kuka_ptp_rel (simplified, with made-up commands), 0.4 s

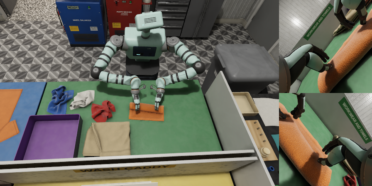R joints 82 45 -72 113 58 -97 113, 565 -56 848, 22 -1 -98, 97 10 22, 23, tips 13 22 104, 18 58 105, 4 58 105. L joints 98 55 -103 122 30 -84 133, 565 94 848, 49 -3 -87, -85 21 -48, 14, tips 13 -26 104, 18 -54 105, 3 -53 105. Torso joints 162. Base. Camera 1213 -97 1953, -58 5 -81, 1 100 5

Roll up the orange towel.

R: PTP_REL {A1 0.28, A2 0.16, A3 0.34, A4 0.08, A5 1.14, A6 -0.09, A7 -0.15}
R: GRIP(23.0)
R: SET_thumb({thumb_x 0.1, thumb_y -2.6, thumb_z 0.1})
R: SET_index({index_x 0.0, index_y 0.1, index_z 1.0})
L: PTP_REL {A1 2.37, A2 0.67, A3 -0.09, A4 -0.63, A5 5.43, A6 4.86, A7 -3.46}
L: GRIP(5.6)
L: SET_thumb({thumb_x 0.1, thumb_y -2.3, thumb_z -0.5})
L: SET_index({index_x 0.0, index_y 1.2, index_z -0.4})
L: SET_middle({middle_x 0.0, middle_y 1.6, middle_z -0.4})
